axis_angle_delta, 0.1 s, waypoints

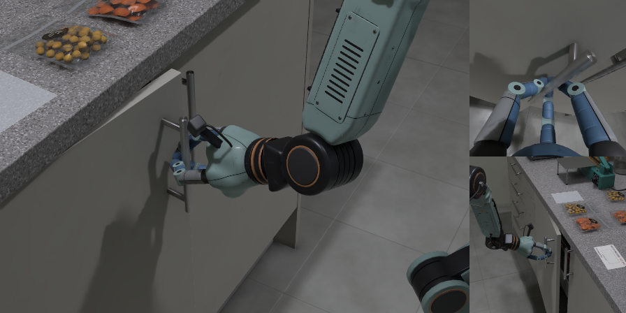R 577 -112 746, 55 -70 -45, -79 -62 -1, 0, tips 0 -7 146, 6 2 146, -4 3 147. Camera 711 709 1424, -19 -75 -63, -97 25 -1

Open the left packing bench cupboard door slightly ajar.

position: -2.5 3.9 0.0; rotation: 0.05 0.05 -1.00 5.0; gripper: 4.6; thumb: 0.0 2.9 -2.2; index: -3.6 -1.9 -3.6; middle: 3.6 -2.1 -3.7
